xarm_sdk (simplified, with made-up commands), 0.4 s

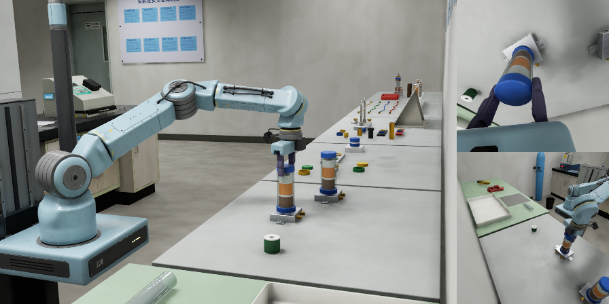R 568 393 147, -1 1 -100, 26 97 1, 50. Camera 968 -1144 498, -36 92 -18, 93 36 -3
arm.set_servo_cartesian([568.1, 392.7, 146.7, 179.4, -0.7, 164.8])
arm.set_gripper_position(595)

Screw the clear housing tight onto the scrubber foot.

arm.set_servo_cartesian([582.8, 380.1, 146.1, 180.4, -0.5, 115.1])
arm.set_gripper_position(528)
